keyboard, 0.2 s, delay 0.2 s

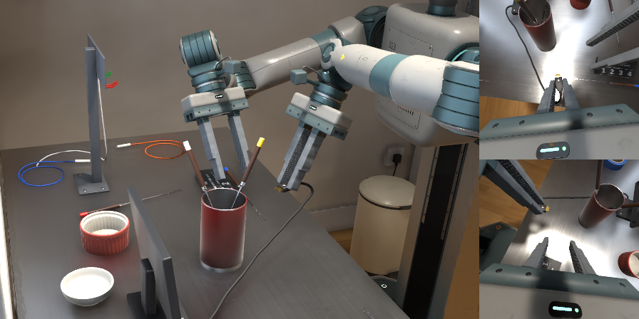R 15 552 1108, 31 84 -45, -83 0 -56, 53. L 127 548 1068, -35 90 -25, -59 0 81, 19. Camera 650, 2 43 90, 100 -5 0

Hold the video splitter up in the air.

R> a15 f5 w43 e3 z35 L> x19
